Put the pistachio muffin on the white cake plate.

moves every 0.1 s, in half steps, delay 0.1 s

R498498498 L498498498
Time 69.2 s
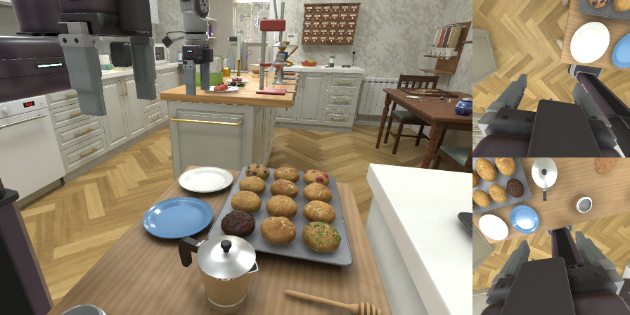C523 R463519343501600500471500404094e427407321 L472534464500600501471501404094e450418434

L502500492500502500500
L510502480500504500500
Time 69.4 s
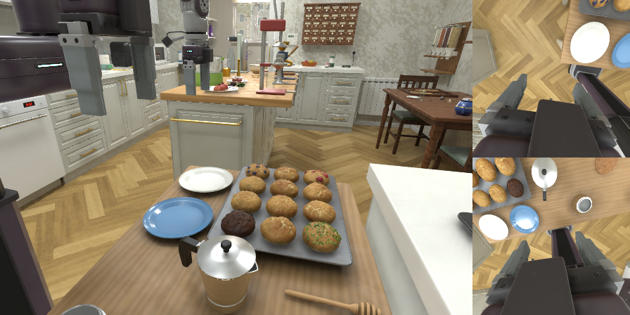C523 R463519343501600500471500404094e427407321 L472535464500600500470501405094e451418434

L522508460500506500500
L536514440500510500500
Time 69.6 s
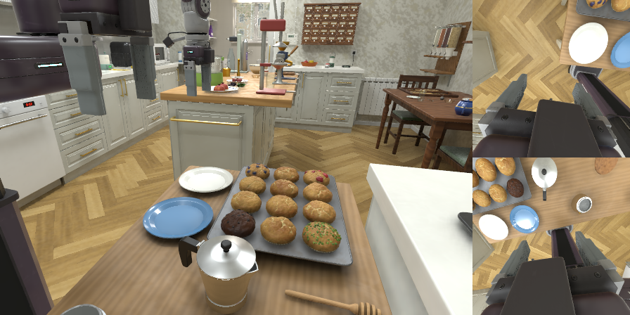C523 R463519343501600500471500404094e427407321 L474536460500600501468501405094e452418432

L546518426500514500500
L550518418500516500500
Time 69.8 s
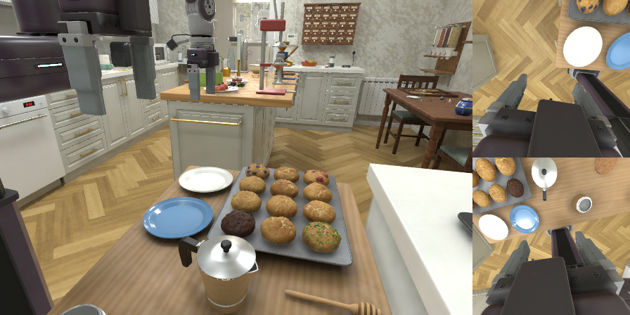C523 R463519343501600500471500404094e427407321 L479538453500600501464501407094e457419429

L550520414500516498500
L552520416498516498500
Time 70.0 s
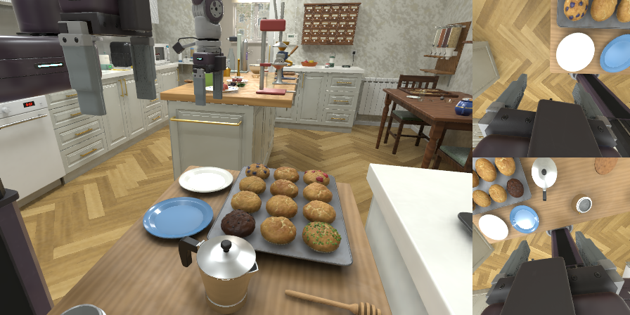C523 R463519343501600500471500404094e427407321 L484540444500600501458501409094e461419424

L552520416498516500500
L552520416498516500500
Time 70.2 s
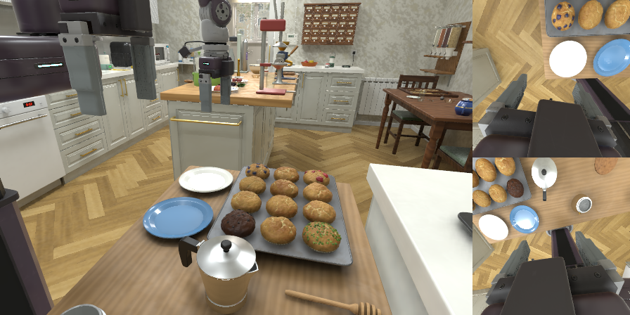C523 R463519343501600500471500404094e427407321 L490542435499600501453500412094e466421420

L552520414500516498500
R498500498 L550520414498516498500
